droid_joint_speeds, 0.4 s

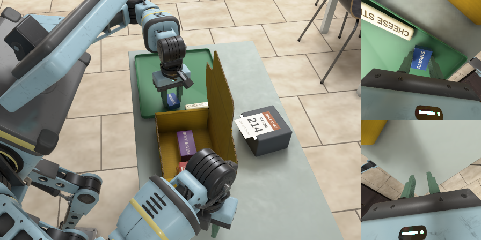R joints 138 43 -84 86 98 -104 -28, 583 -265 131, 1 0 -100, 96 -29 1, 30. L joints 125 57 -84 122 93 -95 4, 452 248 21, -1 0 -100, -88 -48 1, 39. Torso joints 248. Base. Camera 565 -680 916, -6 68 -73, 100 9 0

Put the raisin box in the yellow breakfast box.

[0.00, 0.00, 0.00, 0.00, 0.00, 0.00, 0.00, 0.72, 0.18, -0.09, 0.15, -0.08, 0.24, -0.21, 0.17, 0.66, 0.000, 0.000, 0.000, 0.000]
